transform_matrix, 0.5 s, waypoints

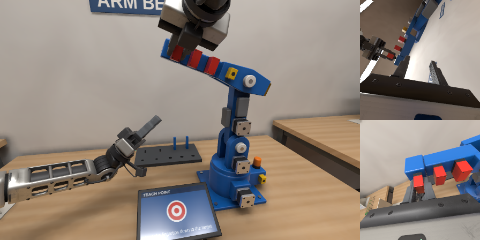R 497 174 466, 66 59 -46, 47 -81 -35, 19. L 530 255 277, 52 -59 62, 85 38 -35, 51. Base. Head 20 20. Camera 127 32 444, 88 32 -34, 34 -94 0
right matrix: 0.579 0.473 0.664 0.497 -0.009 -0.810 0.586 0.174 0.815 -0.346 -0.465 0.466; gripper: 0.019
left matrix: 0.029 0.854 0.520 0.530 -0.712 0.383 -0.588 0.255 -0.701 -0.354 0.619 0.277; gripper: 0.051
base: 0.000 0.000 0.000
head: 0.349 0.349

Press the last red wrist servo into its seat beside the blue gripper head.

right matrix: 0.578 0.473 0.664 0.504 -0.009 -0.811 0.586 0.177 0.816 -0.345 -0.464 0.466; gripper: 0.009
